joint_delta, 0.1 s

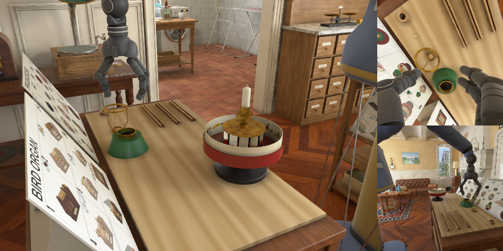R joints 109 25 -128 73 -67 25 -15, 946 -253 165, -1 1 -100, -89 45 1, 88, tips 0 -56 177, 15 54 178, -15 54 178. Torso joints 738. Camera 1069 731 493, -30 -86 -42, -94 33 0

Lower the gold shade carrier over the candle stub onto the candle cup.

R475502508448492489424501t500501500i500500500m500500500 T499
